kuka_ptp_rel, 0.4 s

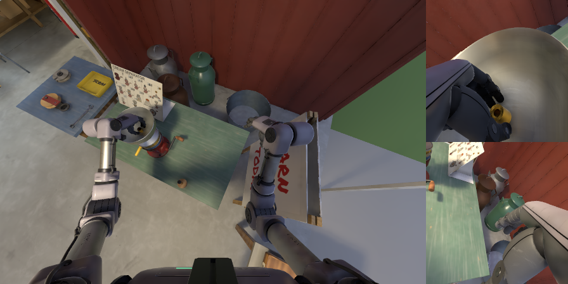R joints 15 -8 123 10 -105 -25, 480 -189 394, 0 0 -100, 87 50 0, 96, tips 15 -12 123, 26 105 124, 5 106 125, -16 106 122, -40 102 103. L joints 19 27 86 44 -72 -27, 564 401 284, 0 -2 -100, -91 42 -1, 32, tips 15 -24 124, 23 -70 125, 5 -70 125, -11 -40 66, -27 -38 60. Torso joints 619. Base. Head 0 69. Camera 216 0 987, 36 0 -93, 0 -100 0

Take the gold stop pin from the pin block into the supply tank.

R: PTP_REL {A1 0.00, A2 0.09, A3 0.02, A4 0.07, A5 -0.02, A6 0.04}
L: PTP_REL {A1 2.28, A2 4.14, A3 9.28, A4 2.52, A5 -8.72, A6 7.19}
L: GRIP(32.2)
